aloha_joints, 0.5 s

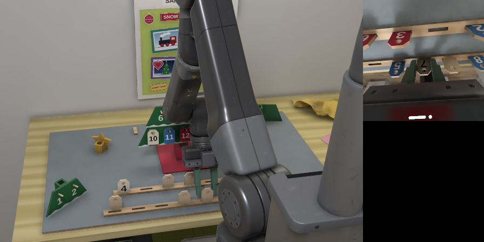R joints -12 46 109 6 45 7, 360 16 40, -36 0 -93, 0 -100 0, 30. Torso joints 504. Base. Camera -545 274 838, 83 -17 -53, -19 -98 1
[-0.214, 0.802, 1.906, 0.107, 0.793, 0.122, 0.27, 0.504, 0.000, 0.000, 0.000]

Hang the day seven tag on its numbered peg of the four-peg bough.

[-0.230, 0.763, 1.906, 0.077, 0.837, 0.096, 0.00, 0.504, 0.000, 0.000, 0.000]
